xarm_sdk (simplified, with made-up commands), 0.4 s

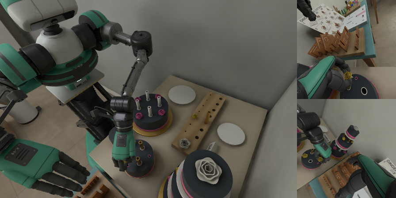R 519 -294 314, 1 0 -100, 91 41 1, 96, tips 15 -12 123, 21 106 124, 4 106 125, -13 107 122, -28 104 102. L 540 -157 137, -1 0 -100, -54 84 0, 20, tips 15 -29 124, 24 -63 125, 6 -65 125, -10 -42 56, -22 -42 51. Base. Camera 796 -237 678, -49 50 -71, 78 62 -11
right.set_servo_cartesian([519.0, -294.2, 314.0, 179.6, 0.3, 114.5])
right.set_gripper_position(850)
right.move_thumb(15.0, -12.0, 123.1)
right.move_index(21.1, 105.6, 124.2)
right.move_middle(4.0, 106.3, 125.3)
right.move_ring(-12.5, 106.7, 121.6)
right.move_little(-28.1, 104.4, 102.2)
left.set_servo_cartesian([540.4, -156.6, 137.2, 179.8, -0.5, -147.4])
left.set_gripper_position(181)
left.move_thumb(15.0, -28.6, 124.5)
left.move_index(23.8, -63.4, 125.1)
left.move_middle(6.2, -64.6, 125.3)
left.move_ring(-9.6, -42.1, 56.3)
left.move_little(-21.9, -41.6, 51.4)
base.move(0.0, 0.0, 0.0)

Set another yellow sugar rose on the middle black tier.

right.set_servo_cartesian([519.0, -294.1, 314.3, 179.6, 0.3, 114.5])
right.move_thumb(14.9, -12.0, 123.1)
left.set_servo_cartesian([540.1, -158.8, 122.2, 179.8, -0.5, -148.3])
left.set_gripper_position(50)
left.move_thumb(16.0, -41.0, 120.8)
left.move_index(22.8, -57.8, 123.5)
left.move_middle(5.9, -58.0, 122.6)
left.move_ring(-9.8, -41.4, 56.4)
left.move_little(-21.3, -40.9, 52.1)
base.move(0.1, -0.1, 0.0)
